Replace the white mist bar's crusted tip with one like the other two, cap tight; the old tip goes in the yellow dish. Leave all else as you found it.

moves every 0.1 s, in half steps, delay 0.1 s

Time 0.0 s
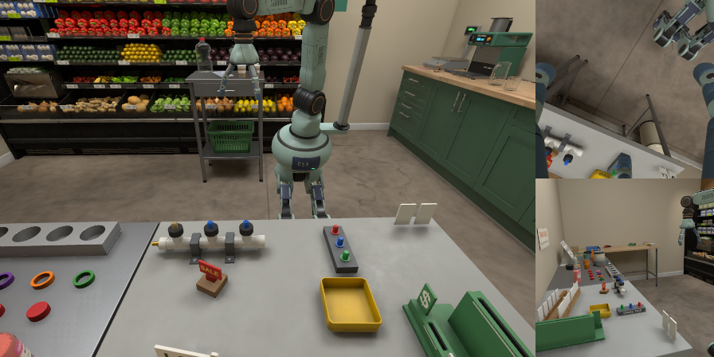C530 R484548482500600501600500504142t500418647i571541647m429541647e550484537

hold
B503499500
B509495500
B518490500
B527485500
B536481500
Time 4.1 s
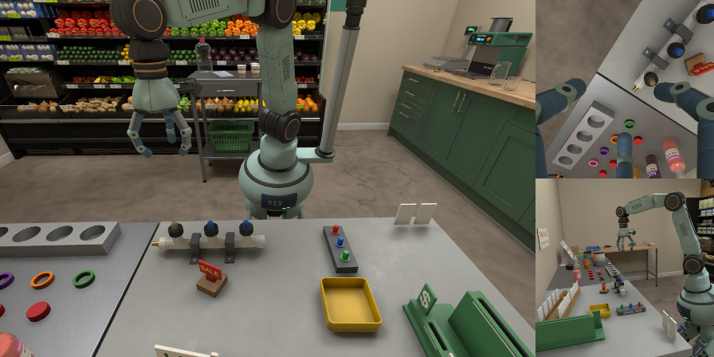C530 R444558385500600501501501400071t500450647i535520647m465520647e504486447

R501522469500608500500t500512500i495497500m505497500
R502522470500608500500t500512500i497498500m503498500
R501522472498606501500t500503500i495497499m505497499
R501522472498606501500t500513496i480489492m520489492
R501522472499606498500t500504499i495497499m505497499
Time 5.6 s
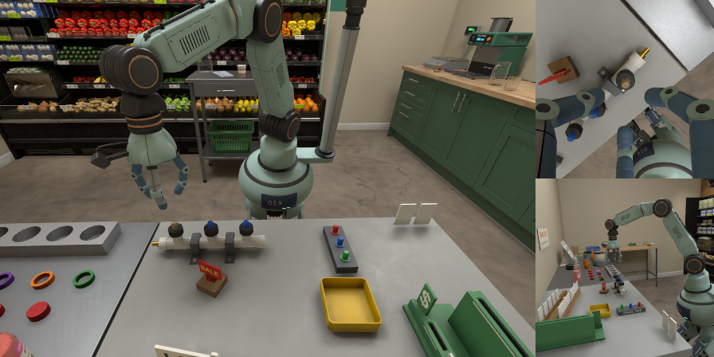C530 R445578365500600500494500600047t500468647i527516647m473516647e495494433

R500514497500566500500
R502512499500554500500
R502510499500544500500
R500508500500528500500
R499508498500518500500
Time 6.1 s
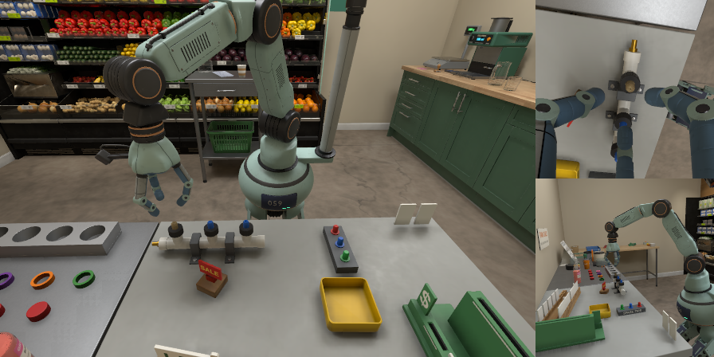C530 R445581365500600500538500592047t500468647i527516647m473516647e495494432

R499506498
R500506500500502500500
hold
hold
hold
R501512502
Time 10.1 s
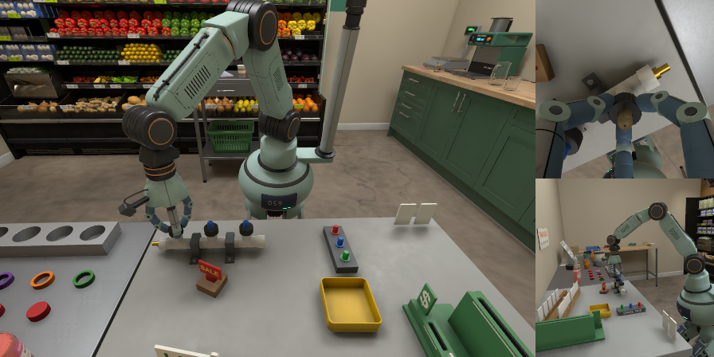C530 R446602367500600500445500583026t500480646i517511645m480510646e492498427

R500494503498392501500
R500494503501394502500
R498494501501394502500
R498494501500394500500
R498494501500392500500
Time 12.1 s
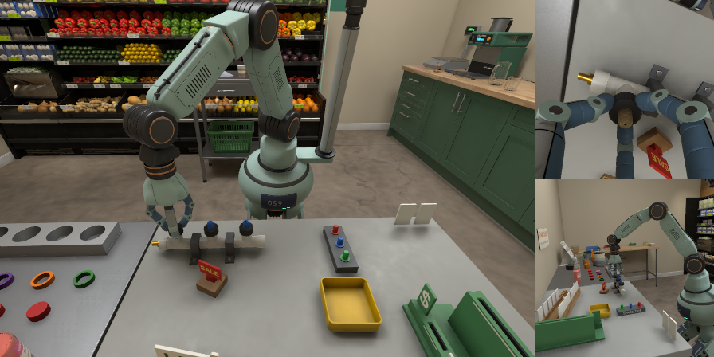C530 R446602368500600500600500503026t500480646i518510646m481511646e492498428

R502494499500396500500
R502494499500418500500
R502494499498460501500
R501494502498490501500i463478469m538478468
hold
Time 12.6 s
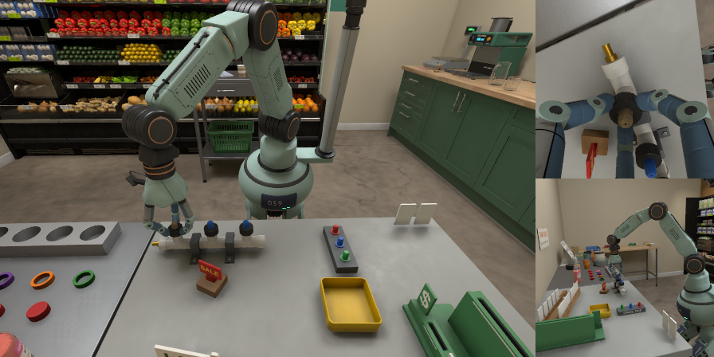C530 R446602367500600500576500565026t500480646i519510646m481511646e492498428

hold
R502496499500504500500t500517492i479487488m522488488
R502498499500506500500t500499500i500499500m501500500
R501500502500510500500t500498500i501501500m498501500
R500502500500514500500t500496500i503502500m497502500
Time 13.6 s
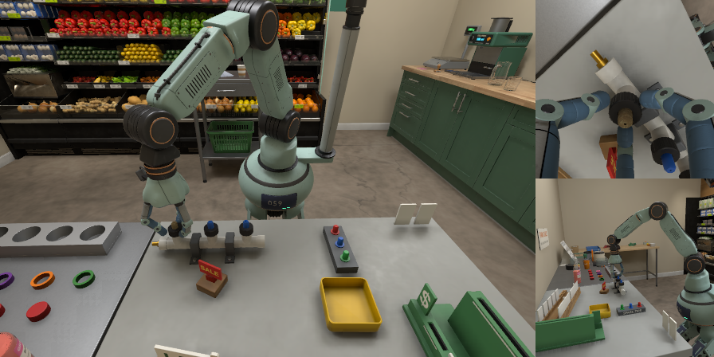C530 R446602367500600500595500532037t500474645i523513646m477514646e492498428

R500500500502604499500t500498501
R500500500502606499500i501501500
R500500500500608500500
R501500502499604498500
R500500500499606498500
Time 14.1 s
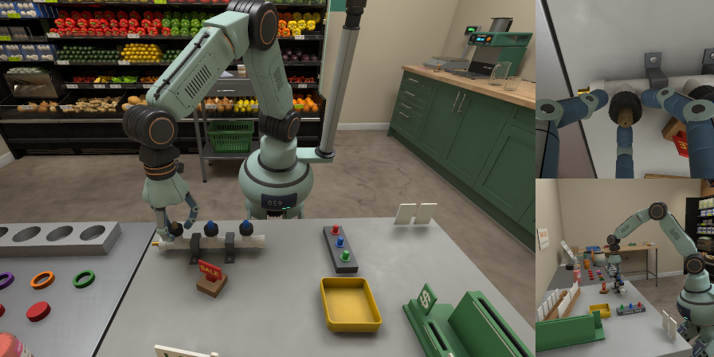C530 R446602367500600500578500437040t500472646i524514646m476514647e492498428

R500500500500606500500
R500500500500606500500
R500500500500608500500
R500500500499608498500
R500500500499604498500
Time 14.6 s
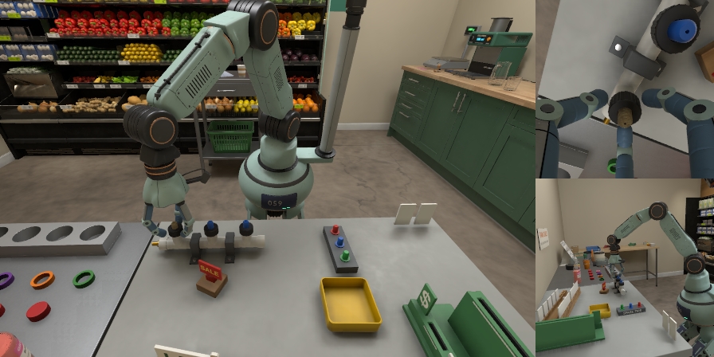C530 R446602367500600500477500403040t500472646i525514646m476514647e492498428

R500500500500604500500
R500500500500604500500
R500500500499606498500
R500500500499606498500
R500500500500606500500
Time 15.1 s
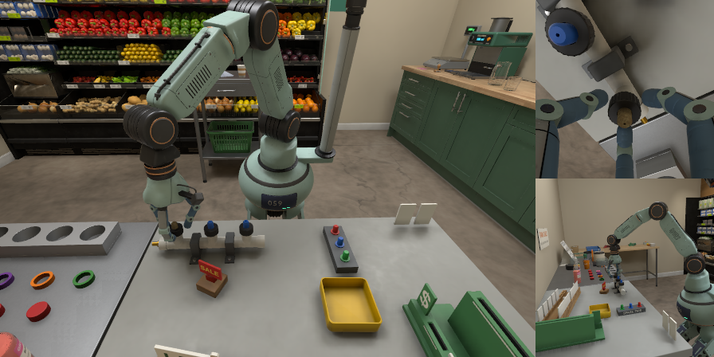C530 R446602367500600500409500458040t500472646i525514646m476514647e492498428

R500500500500606500500
R500500500499604498500
R500500500499604498500
R500500500500606500500
R500500500500606500500
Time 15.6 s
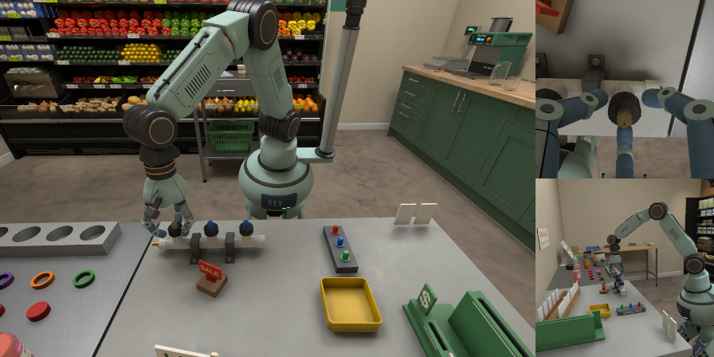C530 R446602367500600500416500554040t500472646i525514646m476514647e492498428

R500500500500608500500
R500500500499606498500
R500500500499606498500
R500500500500606500500
R500500500500598500500
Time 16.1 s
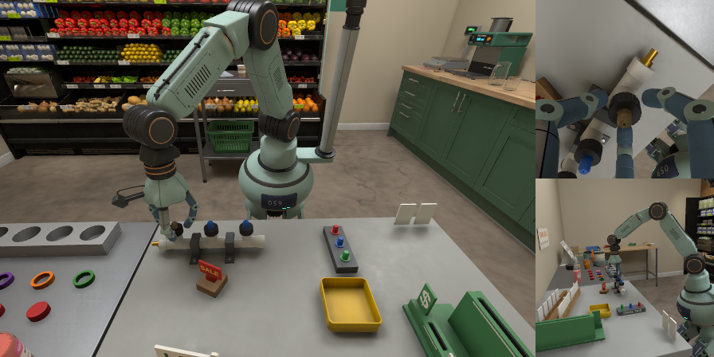C530 R446602367500600500502500600040t500472646i525514646m476514647e492498428

R500500500500562500500
hold
hold
hold
R500500500500496500500t500505500i496498500m504497500
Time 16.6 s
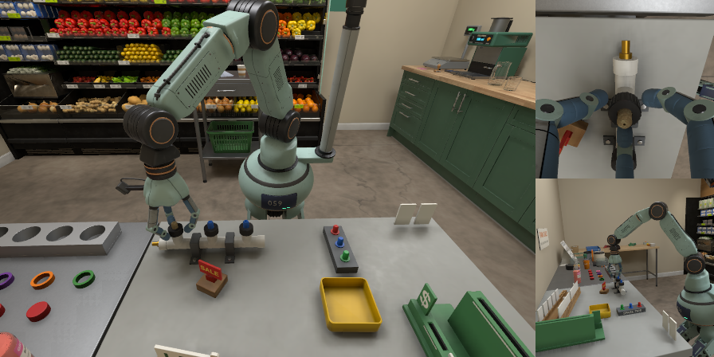C530 R446602367500600500547500588040t500472646i525514646m476514647e492497428

R500500500500494500500
R500500500500492500500t500505500i496498500m505497500
R500500500500488500500t500505500i496498500m505498500
R500500500500474500500t500499500i496498500m501500500
R500500500500456500500t500501500i499499500m503499499
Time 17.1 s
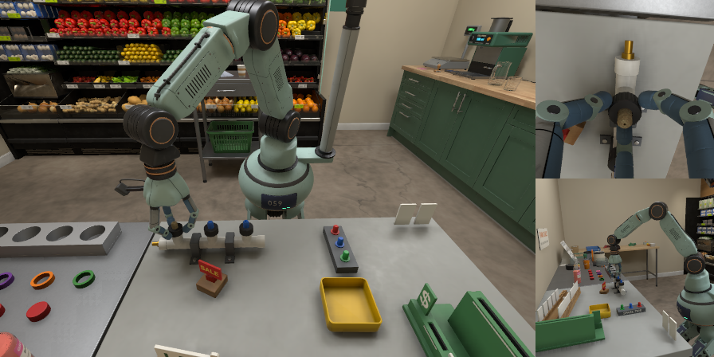C530 R446602367500600500538500592031t500477647i521512647m479512647e492497428

R500500500500430500500t500509496i491494495m512494494
R500498500500406500500t500515494i484490491m519490490
R500498500501396502500t500516493i481488490m521489489
R500496500501396502500t500517492i480488489m522488488
R500494500500394500500t500519491i478486487m524487486
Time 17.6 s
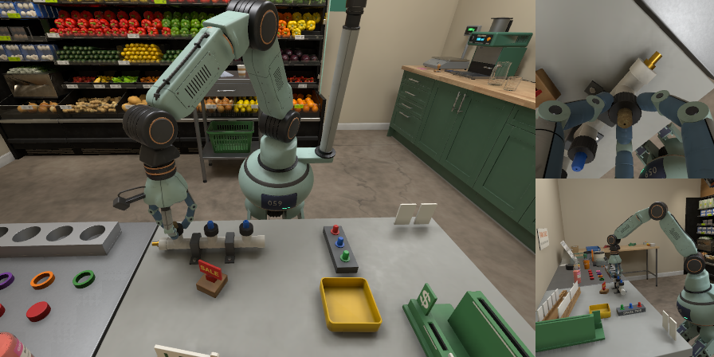C530 R446602367500600500462500592027t500479646i518512646m481510646e492498428

R500496500500394500500
R500494500500392500500
R500494500500392500500
R500496500498394501500
R500496500498394501500
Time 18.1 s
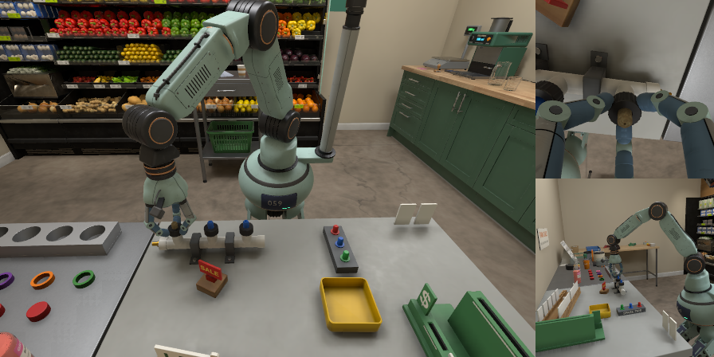C530 R446602367500600500404500526027t500479646i518511646m481510646e492498428

R500494500501394502500
R500494500501394502500
R500496500500394500500
R500496500500394500500
R500496500500394500500
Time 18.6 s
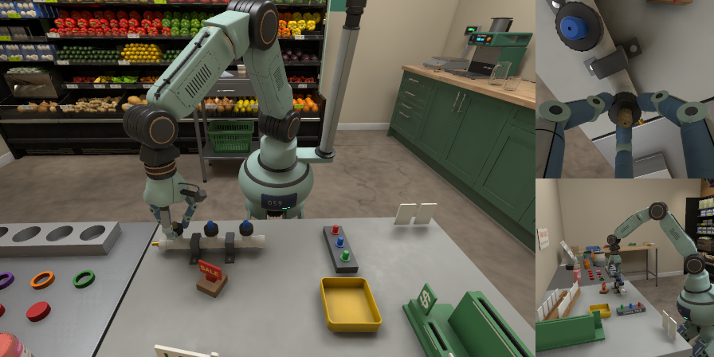C530 R446602367500600500427500432027t500479646i518511646m481510646e492497428

R500496500500394500500
R500496500498394501500
R500496500500394503500
R500494500501396502500
R500494500500396500500
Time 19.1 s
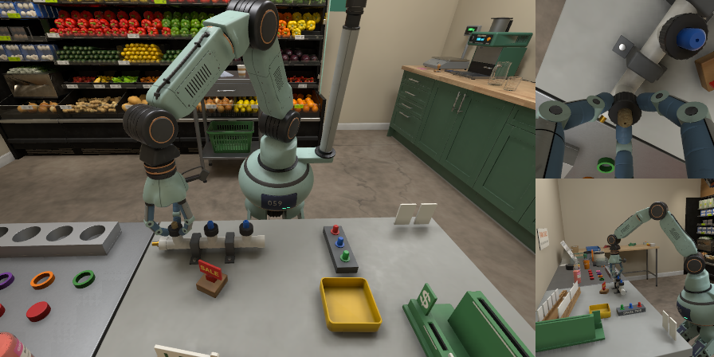C530 R446602367500600500519500402027t500479646i518511646m481510646e492497428

R500496500500392500500m525488486
R500496500500394500500
R500496500500396500500
R500496500498394501500
R500494500500394503500
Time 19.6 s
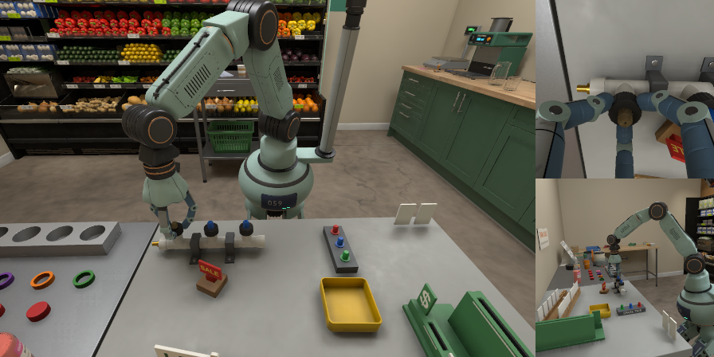C530 R446602367500600500596500473027t500479646i518511646m481511646e492497428

R500496500501394502500
R500496500500394500500
R500496500500400500500
R500496500500438500500
R500496500500480500500
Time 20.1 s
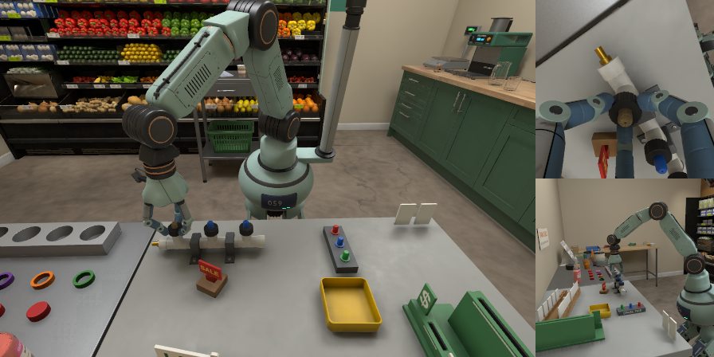C530 R446601367500600500582500558027t500479646i518512646m481511646e492498428

hold
hold
R500500500
hold
hold
hold
R500500500
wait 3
R500498500500502500500t500513494i484490492m518491491
R501496502500504500500t500504498i495497498m505497498
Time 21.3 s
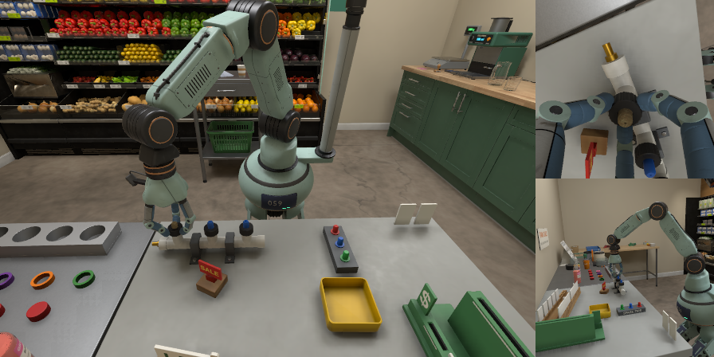C530 R446602367500600500576500564026t500479646i518511646m481511646e492498428

R501498502500508500500t500499500i501501500m499501500
R500500500500514500500t500497500i503502500m497502500
R500500500500526500500t500495500i504503500m495503500
R500500500500542500500t500494500i505503500m495502500
R500500500500570500500t500496500i503502500
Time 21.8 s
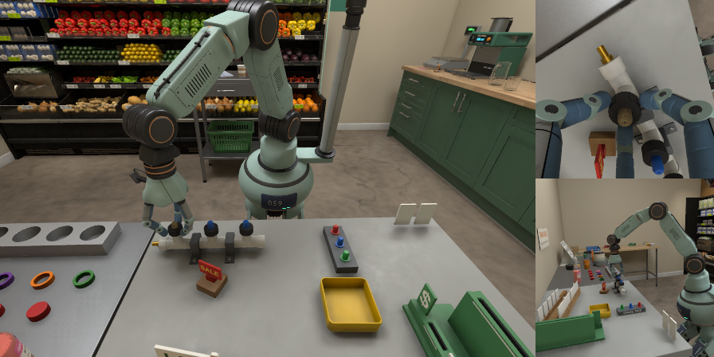C530 R446601367500600500586500550036t500474646i522513646m478513647e492497428

R500500500500594500500i501500500
R500500500499604498500
R500500500499604498500
R500500500500604500500
R500500500500604500500
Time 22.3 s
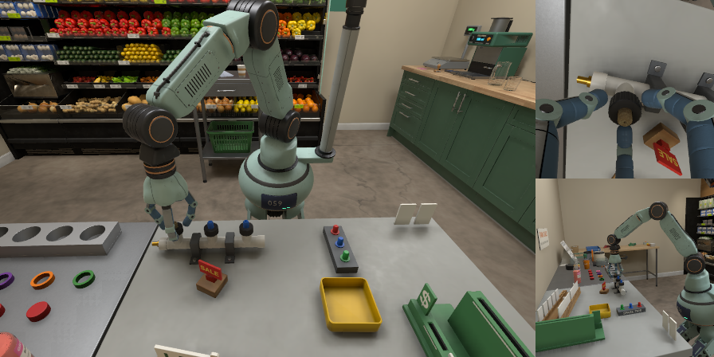C530 R446601367500600500593500463041t500472646i524514646m475514647e492497428

R500500500500604500500
R500500500499606498500
R500500500499606498500
R500500500502606499500
R500500500502606499500
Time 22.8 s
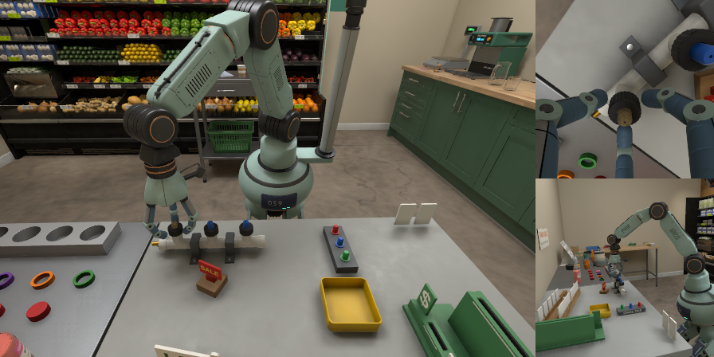C530 R446601367500600500518500402041t500471646i524514646m475514647e492497428

R500500500499604498500
R500500500499604498500
R500500500500608500500
R500500500500606500500
R500500500500604500500
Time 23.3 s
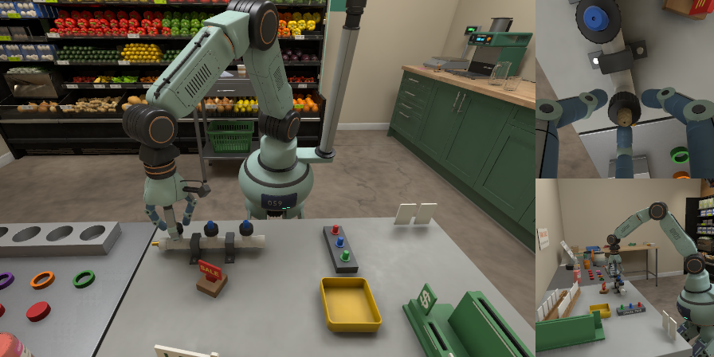C530 R446601367500600500426500432041t500471646i524514646m475514647e492498428

R500500500500606500500
R500500500499604498500
R500500500499606498500
R500500500500606500500
R500500500500606500500
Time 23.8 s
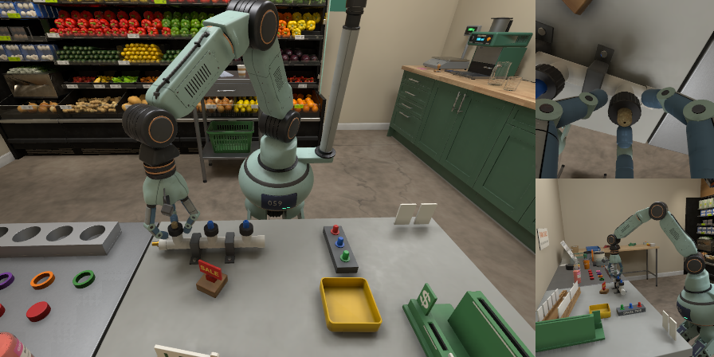C530 R446601367500600500403500526041t500471646i524514646m475514647e492497428

R500500500500606500500
R500500500500608500500
R500500500500606500500
R500500500499604498500
R500500500499606498500
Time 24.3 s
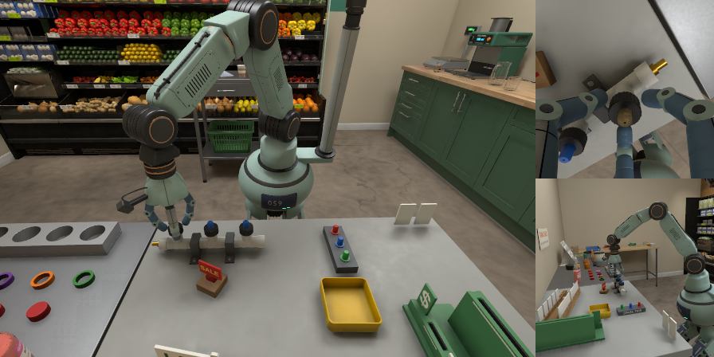C530 R446601367500600500470500595041t500471646i524514646m475514647e492498428

R500500500500606500500
R500500500500600500500
R500500500500560500500
R500500500500520500500
hold
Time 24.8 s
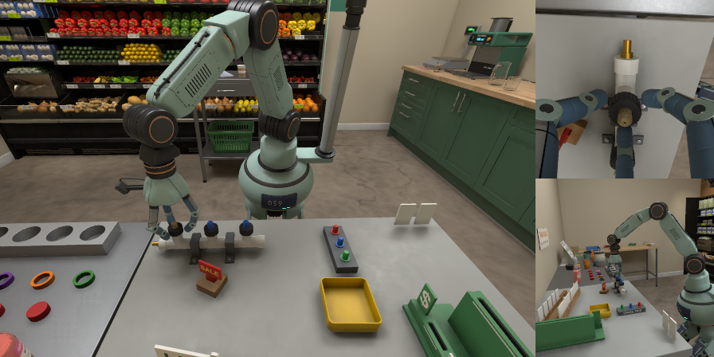C530 R446601367500600500546500589041t500472646i524514646m475514647e492497428

hold
R500500500500496500500t500505500i496498500m505497500
R500500500500494500500
R500500500500492500500i496498500m505497500
R500500500500488500500t500505500i496497500m505497500
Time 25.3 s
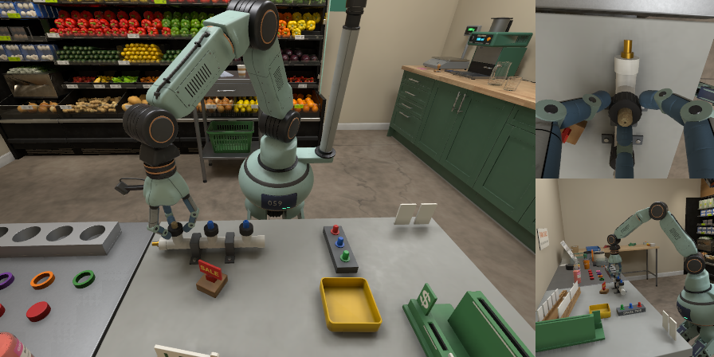C530 R446601367500600500543500590033t500476646i521513647m479512647e492497428

R500500500500474500500i496497500m505497500
R500500500500456500500t500501500i499499500m502499499
R500500500500430500500t500507497i490494495m511495495
R500498500501406502500t500514493i482489489m520490489
R500498500501398502500t500519490i476485485m526487484
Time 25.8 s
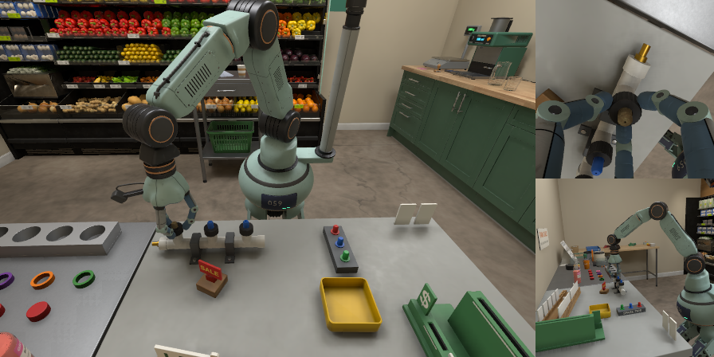C530 R446601367500600500490500600028t500478646i519512646m481510647e492497428

R500496500500394500500
R498496501500396500500m525488485
R498494501498396501500
R500494500498394501500
R500496500500392500500i478486486
